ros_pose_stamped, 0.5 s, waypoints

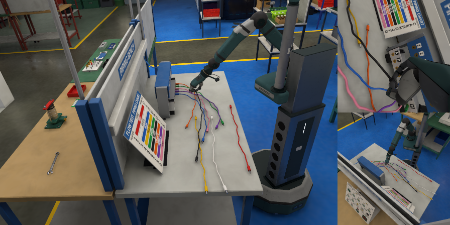R 300 555 114, 35 2 -94, -4 100 0, 2, tips 17 34 108, 19 58 107, 7 44 63. Base. Camera -1079 1181 964, 80 -24 -55, -35 -93 -9
pose: {position: {x: 0.2998, y: 0.5549, z: 0.1143}, orientation: {x: -0.021, y: 0.983, z: 0.005, w: 0.180}}
gripper: {position: 0.0023}
thumb: {thumb_x: 0.0175, thumb_y: 0.0338, thumb_z: 0.1076}
index: {index_x: 0.0190, index_y: 0.0577, index_z: 0.1067}
middle: {middle_x: 0.0066, middle_y: 0.0444, middle_z: 0.0634}
base: {forward: 0.0000, left: 0.0000, turn_left: 0.000}

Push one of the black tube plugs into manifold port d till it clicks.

pose: {position: {x: 0.2981, y: 0.5552, z: 0.1146}, orientation: {x: -0.020, y: 0.983, z: 0.004, w: 0.182}}
gripper: {position: 0.0000}
thumb: {thumb_x: 0.0199, thumb_y: 0.0548, thumb_z: 0.0937}
index: {index_x: 0.0219, index_y: 0.0413, index_z: 0.0957}
middle: {middle_x: 0.0066, middle_y: 0.0445, middle_z: 0.0635}
base: {forward: 0.0957, left: 0.0039, turn_left: 0.083}
